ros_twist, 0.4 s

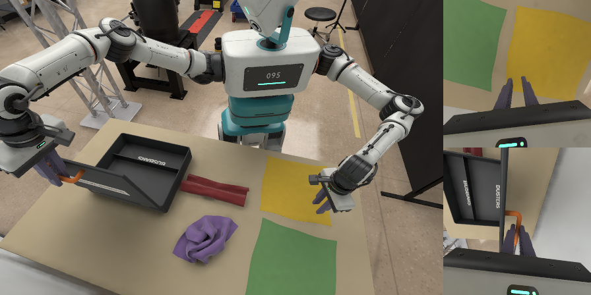R 459 -630 339, 0 -25 -97, 92 -37 10, 12. L 512 132 70, 0 0 -100, -100 2 0, 25. Base. Camera 746 -230 780, -61 4 -79, 10 99 -2

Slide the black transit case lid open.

right_twist: {linear: {x: 0.021, y: -0.009, z: -0.006}, angular: {x: -0.05, y: 0.07, z: 0.01}}
right_gripper: {position: 0.009}
left_twist: {linear: {x: 0.000, y: 0.000, z: 0.000}, angular: {x: 0.00, y: 0.00, z: 0.00}}
left_gripper: {position: 0.025}
cmd_vel: {linear: {x: 0.000, y: 0.000}, angular: {z: 0.000}}
